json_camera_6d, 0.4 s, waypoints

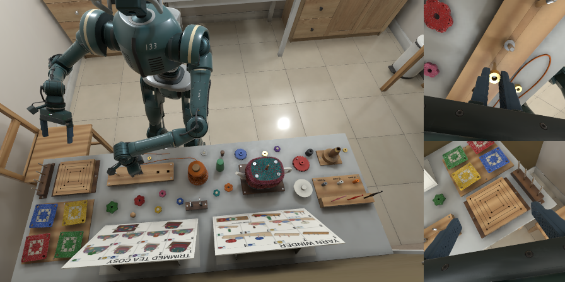R -662 -16 942, -18 92 34, -96 -24 13, 110. L -341 136 1029, 1 45 89, -43 -80 41, 16. Base. Camera 1052, -2 -44 -90
{"right": {"position": [-0.662, -0.016, 0.942], "rotation": [-0.200, 0.307, -0.930, -0.963, -0.237, 0.129], "gripper": 0.110}, "left": {"position": [-0.341, 0.136, 1.029], "rotation": [-0.901, 0.394, -0.182, -0.433, -0.803, 0.409], "gripper": 0.016}, "base": [0.000, 0.000, 0.000]}

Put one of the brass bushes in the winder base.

{"right": {"position": [-0.662, -0.016, 0.942], "rotation": [-0.200, 0.307, -0.930, -0.963, -0.237, 0.129], "gripper": 0.110}, "left": {"position": [-0.341, 0.141, 1.039], "rotation": [-0.901, 0.395, -0.178, -0.433, -0.803, 0.408], "gripper": 0.000}, "base": [0.000, 0.000, 0.000]}
